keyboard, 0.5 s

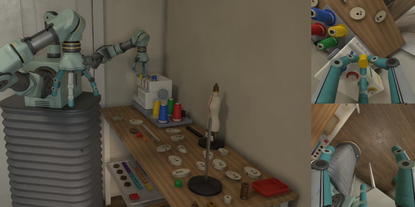R -268 298 1038, 0 100 0, -79 0 -61, 142, tips 0 -82 147, 71 41 147, -71 41 147. L -80 428 2000, -1 100 -1, -98 -1 -20, 22, tips 0 19 145, 16 -10 146, -17 -9 146. Base. Camera 696, 1 29 96, 100 -3 0

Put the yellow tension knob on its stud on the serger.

L> d3 r12 w24 q4 x15
